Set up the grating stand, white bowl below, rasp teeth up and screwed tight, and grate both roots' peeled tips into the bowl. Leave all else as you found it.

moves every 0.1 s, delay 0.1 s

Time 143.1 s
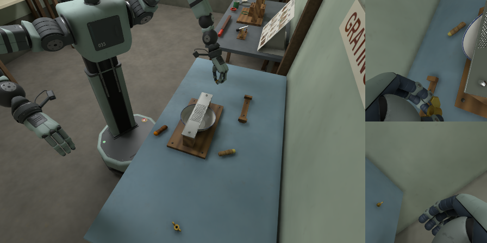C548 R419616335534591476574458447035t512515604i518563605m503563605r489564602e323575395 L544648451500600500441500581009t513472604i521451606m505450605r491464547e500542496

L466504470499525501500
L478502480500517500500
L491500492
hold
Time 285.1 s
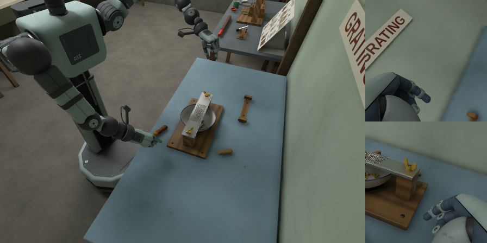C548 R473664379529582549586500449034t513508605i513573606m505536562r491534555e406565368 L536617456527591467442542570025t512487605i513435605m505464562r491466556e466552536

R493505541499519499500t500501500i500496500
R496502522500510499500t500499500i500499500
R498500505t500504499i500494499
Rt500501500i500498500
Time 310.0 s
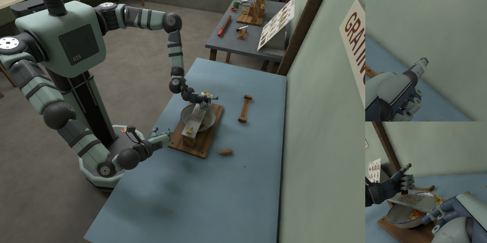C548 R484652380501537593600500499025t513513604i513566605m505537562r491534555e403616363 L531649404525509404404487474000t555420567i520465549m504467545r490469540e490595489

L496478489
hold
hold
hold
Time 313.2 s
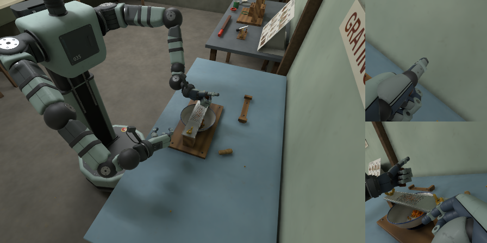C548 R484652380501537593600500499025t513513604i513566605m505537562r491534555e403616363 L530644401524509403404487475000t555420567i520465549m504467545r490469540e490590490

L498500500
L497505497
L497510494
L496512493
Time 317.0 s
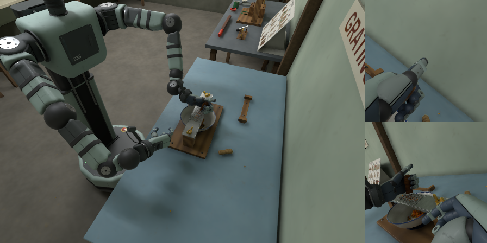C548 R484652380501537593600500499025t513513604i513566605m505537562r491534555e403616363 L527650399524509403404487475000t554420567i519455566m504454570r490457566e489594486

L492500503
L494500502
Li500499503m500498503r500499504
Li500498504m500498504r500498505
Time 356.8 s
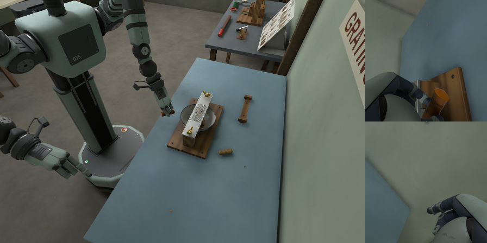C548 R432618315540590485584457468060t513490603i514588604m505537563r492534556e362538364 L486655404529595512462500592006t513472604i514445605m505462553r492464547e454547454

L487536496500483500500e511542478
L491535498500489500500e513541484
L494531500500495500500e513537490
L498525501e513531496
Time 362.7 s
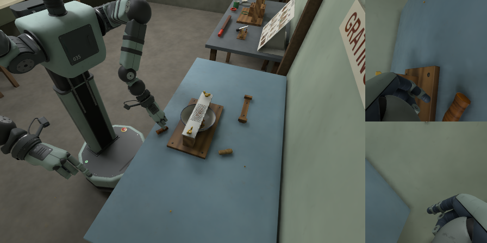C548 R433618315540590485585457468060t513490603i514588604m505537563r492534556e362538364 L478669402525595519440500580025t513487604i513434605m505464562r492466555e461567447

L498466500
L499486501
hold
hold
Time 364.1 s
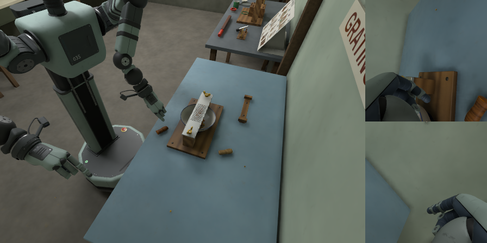C548 R433618315540590485585457468060t513490603i514588604m505537563r492534556e362538364 L478657402525595519440500580025t513487604i513434605m505464562r492466555e459556452

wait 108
Lt507497501i500495500m500500502
Lt529482497i501479498m499497517r500501509
Lt543463485i504462490m498468541r498489533
Lt538447470i507455481m498424533r495450544
Lt511442461i507466480m499415509r494415519
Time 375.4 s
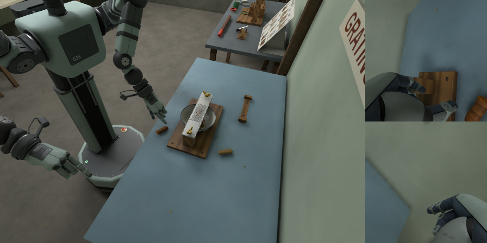C548 R433618315540590485585457468060t513490603i514588604m505537563r492534556e362538364 L478657402525595519440500580023t548465599i515407601m504452593r491465576e459556452

Lt492455468i506482486
Lt490476481r498457484
Lt491492495i500503503m501497497r500490493
Lt497507506i494524518m500525513r500509507
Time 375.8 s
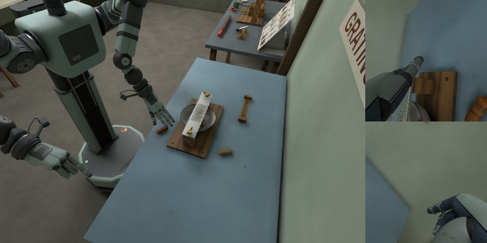C548 R433618315540590485585457468060t513490603i514588604m505537563r492534556e362538364 L478657402525595519440500580022t551414562i521382584m503377591r485383587e459556452

Lt493519511i492552524m500564509r502547514
Lt486531510i494568516m501581478r505576492
Lt475538501i498555505m502561462r506570466
Lt475533496i501530498m502526465r504539456
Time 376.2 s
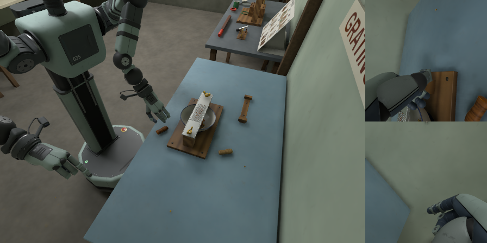C548 R433618315540590485585457468060t513490603i514588604m505537563r492534556e362538364 L478657402525595519440500580000t539435573i513438608m504451591r489444594e459556452

Lt483522497
Lt492508497m500502494
Lt498502499i500503499m500500496
Lt498502498i500503499m500500497r500500499
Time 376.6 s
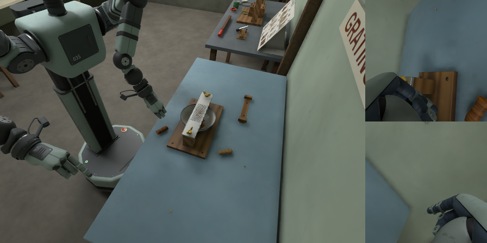C548 R433618315540590485585457468060t513490603i514588604m505537563r492534556e362538364 L478657402525595519440500580000t519461569i514456606m505464565r492467557e459556452

hold
Li500502499
hold
L504499504499499500500i500501500
L520495516496499501500
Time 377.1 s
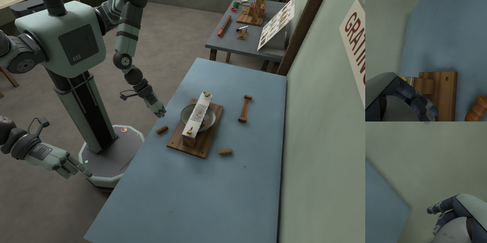C548 R433618315540590485585457468060t513490603i514588604m505537563r492534556e362538364 L478657402525595519440500580000t518463568i514460604m505463563r492467556e459556452

L537491529493500501500e532494542
L547490536490500502500
L548490537490500502500
L547490535491500502500
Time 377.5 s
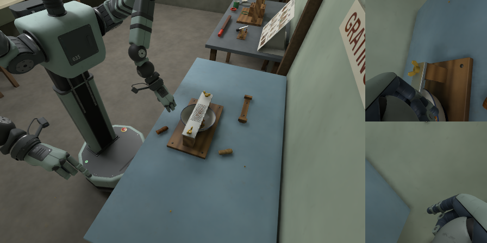C548 R433618315540590485585457468060t513490603i514588604m505537563r492534556e362538364 L491655410523597511439506579000t518463568i514460605m505463563r492467556e470554466

L546489534491500502500
L546489533490500501500
L546490534490501501500
L546491535491501502500
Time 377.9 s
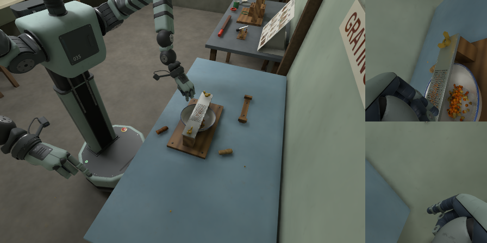C548 R433618315540590485584457468060t513490603i514588604m505537563r492534556e362538364 L511651424520598497439515578000t518463568i514460605m505463563r492467556e480555493

L546490535491500502500
L546490534491500501500e503519541
L541491530492500501500
L525495519495500501500
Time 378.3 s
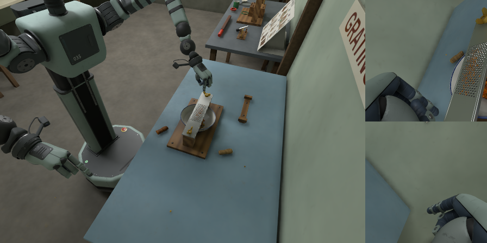C548 R433618315540590485585457468060t513490603i514588604m505537563r492534556e362538364 L531647438518597484439523575000t518463568i514460605m505463563r492467556e482561513

L508497507
hold
hold
hold
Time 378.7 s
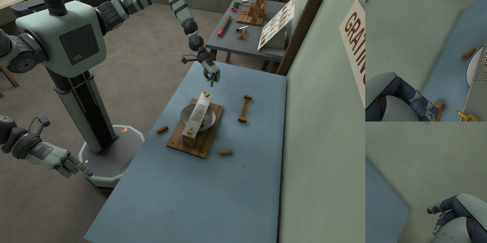C548 R433618315540590485585457468060t513490603i514588604m505537563r492534556e362538364 L538645442516597480439526574000t518463568i514460605m505463563r492467556e482564518

hold
L499499500
L499499499
hold
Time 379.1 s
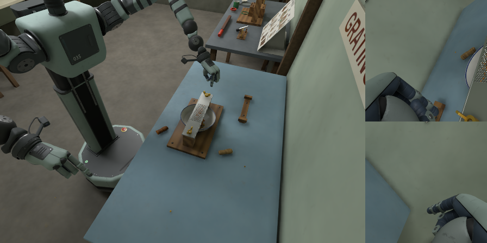C548 R433618315540590485585457468060t513490603i514588604m505537563r492534556e362538364 L537645442517597480438526574000t518463568i514460605m505463563r492467556e482564518

hold
hold
hold
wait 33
L499516501
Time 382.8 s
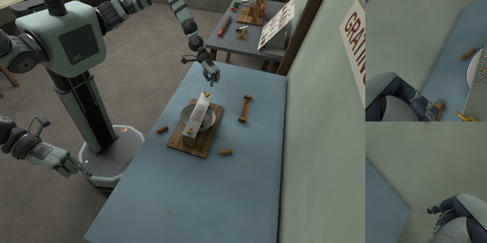C548 R433618315540590485585457468060t513490603i514588604m505537563r492534556e362538364 L537645442517597480438526574000t518463568i514460605m505463563r492467556e482564518

L499530502
L499530502
L500521501
L499510500
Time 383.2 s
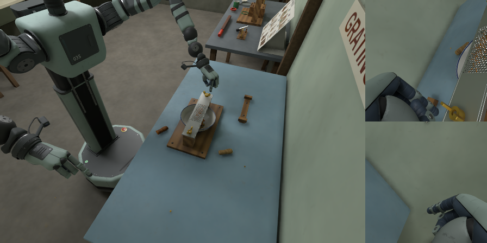C548 R433618315540590485585457468060t513490603i514588604m505537563r492534556e362538364 L537655442516597480438526574000t518463568i514460605m505463563r492467556e485569515

hold
hold
L499499501
hold
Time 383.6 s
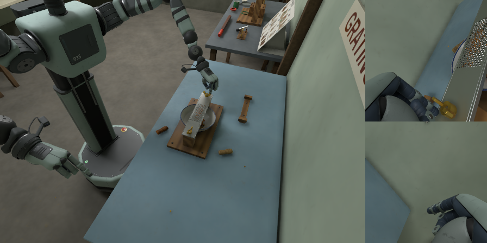C548 R433618315540590485585457468060t513490603i514588604m505537563r492534556e362538364 L537657442517597480438526574000t518463568i514460605m505463563r492467556e485570514

hold
hold
hold
L499499501
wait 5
L499499499
L498499497
L498500496
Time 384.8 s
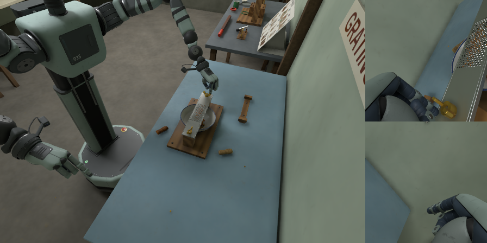C548 R433618315540590485585457468060t513490603i514588604m505537563r492534556e362538364 L537657442517597480438526574000t518463568i514460605m505463563r492467556e486570514

L499500496
L499499497
L498499497
L497499496500501500500
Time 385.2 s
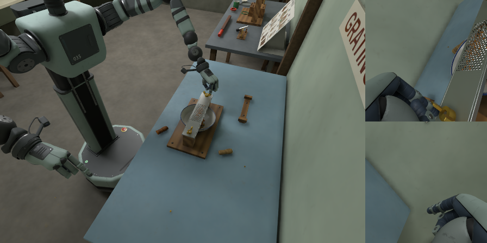C548 R433618315540590485585457468060t513490603i514588604m505537563r492534556e362538364 L537658440517597480438526574000t518463568i515460604m505463563r492467556e486570513

L496499495
L495499495
L494499494i500498501
L493499493
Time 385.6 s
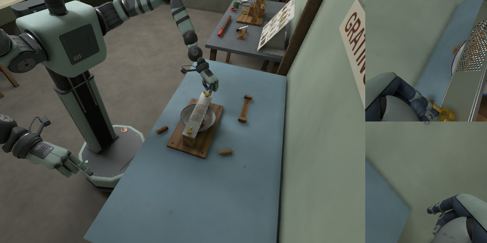C548 R433618316540590485585457468060t513490603i514588604m505537563r492534556e362538364 L537658440517597480438526574000t518463568i515461604m505463563r492467556e486570512

L499499499
Li500497501
hold
Li499497501
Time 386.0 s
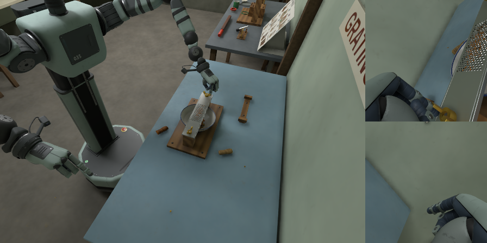C548 R433618315540590485585457468060t513490603i514588604m505537563r492534556e362538364 L538657440517597480439526575000t518463568i515461604m505463563r492467556e486570512

L498499498500500500500
Li499496501
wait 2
Li499496501
hold
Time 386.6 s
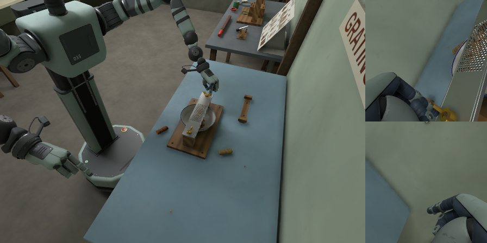C548 R433618315540590485585457468060t513490603i514588604m505537563r492534556e362538364 L538657440517597480439526575000t518463568i515461604m505463563r492467556e486570512

L497499498i499495502
L496499497
L494499495
L494499494
L493499493i499496501
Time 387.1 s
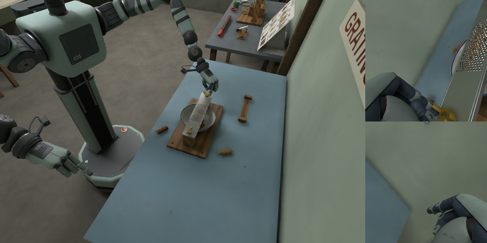C548 R433618316540590485585457468060t513490603i514588604m505537563r492534556e362538364 L537657440517597480438526574000t518463568i514460604m505463563r492467556e486570512

L493499492i499497501
L492499491
L491499490
L490499489i499496501
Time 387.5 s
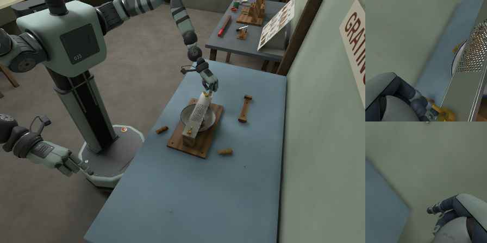C548 R433617316540590485585457468060t513490603i514588604m505537563r492534556e362538364 L537657440517597481438526574000t518463568i514460605m505463563r492467556e486570512

L489499488499503501500i499496501
L488499487499506501500
L486499487500508501500i499496501
L485499487500509501500i499495501
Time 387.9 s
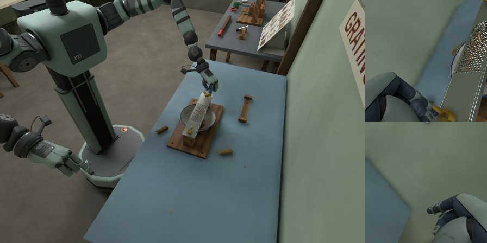C548 R434617316540590485585457468060t513490603i514588604m505537563r492534556e362538364 L537658440516596480440526576000t518463568i514460605m505463563r492467556e486570512

L484499486500509501500
L483499486500509501500
L482499485500510501500
L481499485499510501500
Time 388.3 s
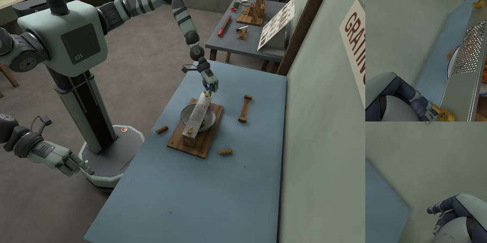C548 R434618316540590485585457468060t513490603i514588604m505537563r492534556e362538364 L537657439515597479447526581000t518463568i514459605m505463563r492467556e486570512

L480499485499509501500
L478499485
L496497498500499500500
Li499496501
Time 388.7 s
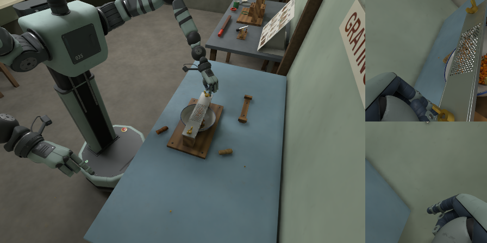C548 R434618316540590485585457468060t513490603i514588604m505537563r492534556e362538363 L537657439513596477452526584000t518463568i514458605m505463563r492467556e486570512

hold
hold
hold
L495498495500501500500
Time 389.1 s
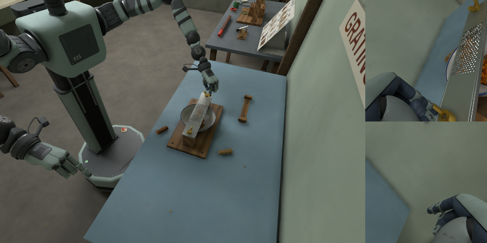C548 R433618315540590485585457468060t513490603i514588604m505537563r492534556e362538364 L537657439514596478450526583000t518463568i514458605m505463563r492467556e486571512

L496498497
L501498501i500497501
L506498504
L508496506i500498500
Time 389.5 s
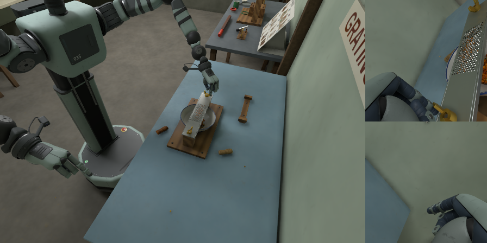C548 R433618315540590485585457468060t513490603i514588604m505537563r492534556e362538364 L538657439514597478451526583000t518463568i514457605m505463563r492467556e486571512

L506489506i500502499
L503471504i500503499
L500462502
L499473501i500502500
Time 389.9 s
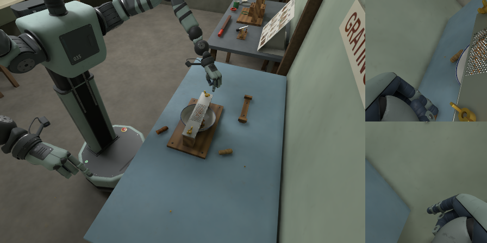C548 R433618315540590485585457468060t513490603i514588604m505537563r492534556e362538364 L540649441514596478451526583000t518463568i514458605m505463563r492467556e485568514

hold
L499500500
L500500500
hold
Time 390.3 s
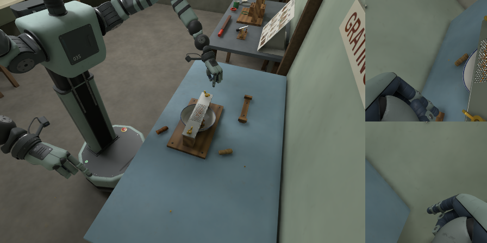C548 R433618315540590485585457468060t513490603i514588604m505537563r492534556e362538364 L540645441514597478451526583000t518463568i515460604m505463563r492467556e483564515

hold
hold
hold
hold
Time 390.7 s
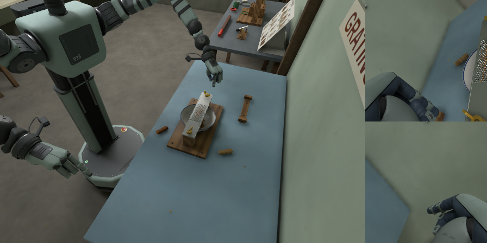C548 R433618315540590485585457468060t513490603i514588604m505537563r492534556e362538364 L540645441514597478451526583000t518463568i515461604m505463563r492467556e483564515

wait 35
Rt502501501i499502499
Rt523515502i501508497m499500510r500499503
Rt545541494i504521489m498517534r500501520
Rt548565478i508528482m498559540r497530543
Rt523576462i508524481m499587516r494575533
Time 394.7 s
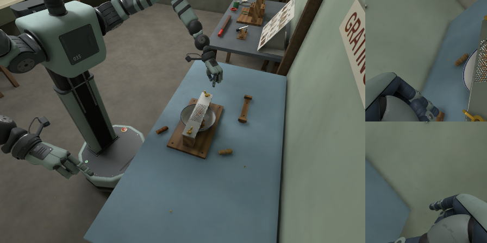C548 R433618315540590485585457468047t545511603i515601599m504541585r492532567e362538364 L540645441514597478451526583000t518463568i515461604m505463563r492467556e483564515

Rt494563464m500573494r494581511
Rt483538477r497558488
Rt491514490i500500499m500509493
Rt496500502i496488510m500489507r500501498
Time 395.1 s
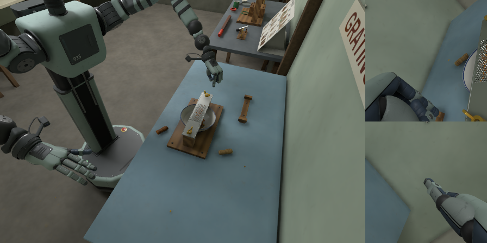C548 R433618315540590485585457468024t553583565i522617586m503623591r485614590e362538364 L540645441514597478451526583000t518463568i515461604m505463563r492467556e483564515

Rt494486509i492463521m499453514r501473512
Rt485474511i493438518m501422493r504432503
Rt475465504i497438508m502428466r506426474
Rt473465495i500458499m501458461r505447457
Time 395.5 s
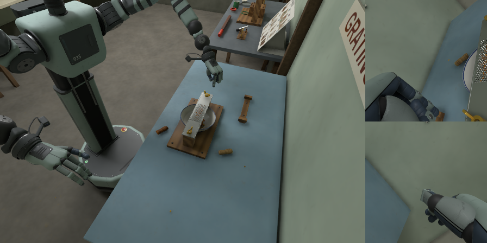C548 R433618315540590485585457468000t542568575i514571608m504561599r487569599e362538364 L540645441514597478451526583000t518463568i515461604m505463563r492467556e483564515

Rt481476495i501482497m501488476r503480466
Rt489487495i500495498m501498493r501497487
Rt495496497m500500495r500499495
R506502507500497500500t499499499i500498499m500500496r500500496 L498493505499499499500
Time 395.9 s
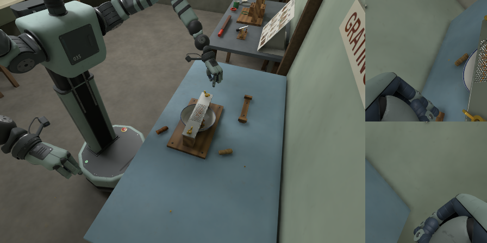C548 R433618315540590485585457468000t520539570i514541605m505537566r492534559e362538364 L540645441514597478451526583000t518463568i515461604m505463563r492467556e483564515

R523508522500491501500t498499498i500499500 L494476514497496497500
R537512536499486503500 L492462523494494496500
R543514543499483503500 L490455527493494496500e476489543
R544515544499483503500 L490456528493494496500
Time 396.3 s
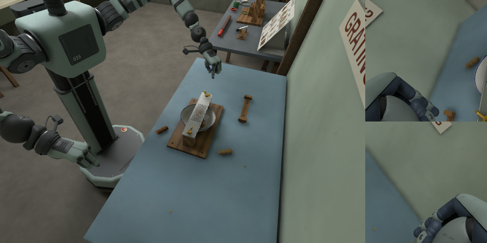C548 R444622325539591490589460481000t518538567i514540605m505537563r492533556e368539364 L538634447519594473447533578000t518463568i515461604m505463563r492467556e479561524

R544516543500483503500 L490456527494493495500
R544516542500483503500 L491463522495494496500
R544515541500483502500 L494479511
R544515540500483502500 L498494503
